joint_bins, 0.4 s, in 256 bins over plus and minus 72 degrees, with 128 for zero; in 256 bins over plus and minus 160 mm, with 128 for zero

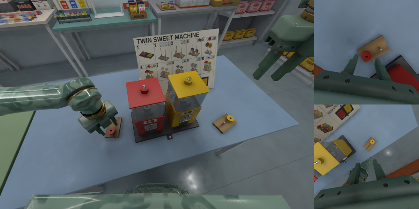R joints 148 61 -114 117 -103 117 21, 415 -290 303, 1 0 -100, -13 -99 0, 36. L joints 87 53 -92 132 -138 104 94, 376 200 60, 0 1 -100, 73 -68 0, 49. Torso joints 254. Base. Head 0 54. Camera 175 0 499, 59 0 -81, 0 -100 0

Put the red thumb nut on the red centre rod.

128 128 128 128 128 128 128 84 121 127 126 123 123 121 129 114 128 128 128 128 128 128
